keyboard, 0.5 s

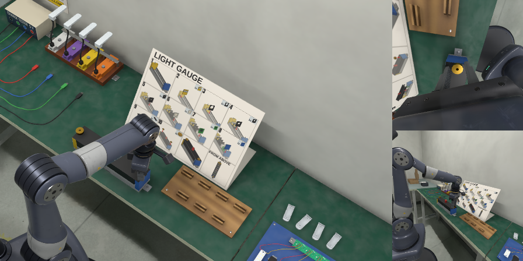R -29 1452 872, 0 100 -1, -16 -1 -99, 34. Base. Camera 1536, 8 81 58, 100 -9 0

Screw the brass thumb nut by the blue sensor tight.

> q59 j1
